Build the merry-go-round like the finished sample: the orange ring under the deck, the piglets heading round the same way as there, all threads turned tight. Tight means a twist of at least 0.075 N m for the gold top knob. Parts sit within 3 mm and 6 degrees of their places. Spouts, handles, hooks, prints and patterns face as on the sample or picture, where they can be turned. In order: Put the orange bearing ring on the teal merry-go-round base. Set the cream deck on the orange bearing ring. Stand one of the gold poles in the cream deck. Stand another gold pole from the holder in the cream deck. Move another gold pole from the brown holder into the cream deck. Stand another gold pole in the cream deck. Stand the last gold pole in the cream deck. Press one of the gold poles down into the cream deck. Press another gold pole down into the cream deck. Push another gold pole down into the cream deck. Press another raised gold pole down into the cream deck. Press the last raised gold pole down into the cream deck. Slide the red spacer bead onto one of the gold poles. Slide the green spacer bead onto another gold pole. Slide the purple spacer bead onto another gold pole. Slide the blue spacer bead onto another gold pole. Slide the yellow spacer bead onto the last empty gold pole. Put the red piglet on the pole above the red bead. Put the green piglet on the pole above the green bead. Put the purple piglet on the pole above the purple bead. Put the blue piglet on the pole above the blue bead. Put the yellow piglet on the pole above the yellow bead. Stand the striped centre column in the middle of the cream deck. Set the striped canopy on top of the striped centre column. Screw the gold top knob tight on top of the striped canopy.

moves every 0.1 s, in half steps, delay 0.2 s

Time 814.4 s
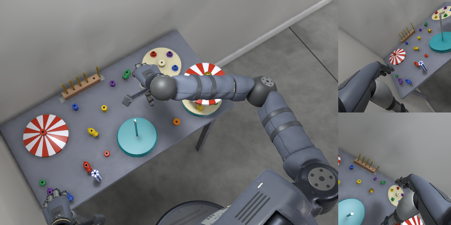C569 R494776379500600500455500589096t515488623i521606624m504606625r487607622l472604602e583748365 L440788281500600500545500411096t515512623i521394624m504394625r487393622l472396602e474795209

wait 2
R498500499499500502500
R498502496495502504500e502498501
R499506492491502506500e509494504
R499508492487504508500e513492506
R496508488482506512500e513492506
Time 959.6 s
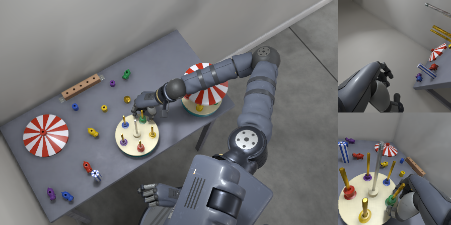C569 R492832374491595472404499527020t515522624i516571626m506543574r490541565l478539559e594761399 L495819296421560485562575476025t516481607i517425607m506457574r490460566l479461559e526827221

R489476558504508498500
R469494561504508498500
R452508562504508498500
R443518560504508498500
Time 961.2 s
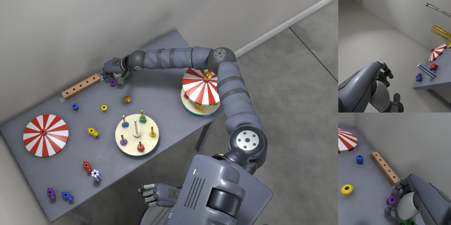C569 R459844417491598482411501546020t515522624i516571626m506543574r490540566l479539559e559769401 L495819296421560485562575476025t516481607i517425607m506457574r490460566l479461559e526827221

hold
R501508498
R503514500
Rt500504500i499495500
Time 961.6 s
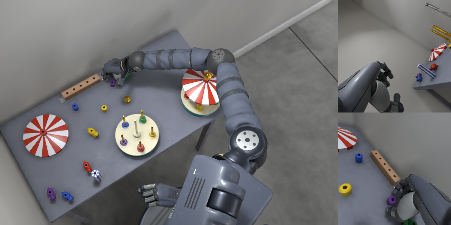C569 R459845417491598483411500546020t515522624i516571626m506543574r490540566l479539559e558769400 L495819296421560485562575476025t516481607i517425607m506457574r490460566l479461559e526827221

R500502500
Rt500504500i500495500
Rt500504500i501494500
Ri501494500
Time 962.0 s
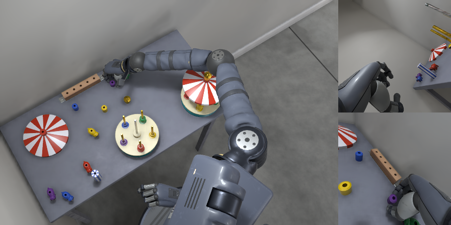C569 R459847417491598483411500546015t515526624i515568626m506543574r490540566l479539559e558770400 L495819296421560485562575476025t516481607i517425607m506457574r490460566l479461559e526827221

Rt500503500i500494500
Rt500501500i500498499
Rt500506499i500494498m500500499r500500499l500500499
Rt501511497i502490496m500500497r500500497l501500497
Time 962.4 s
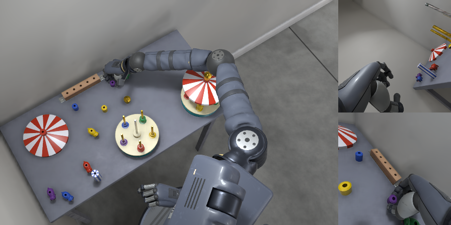C569 R459847417491598483411500546010t515527624i515563626m506543574r490540566l479539559e558770400 L495819296421560485562575476025t516481607i517425607m506457574r490460566l479461559e526827221

Rt501513496i502488496
Rm500500497r500500497l501501497
Rt501513497i501488497m500500497r500500497l501501497
Rm500500497
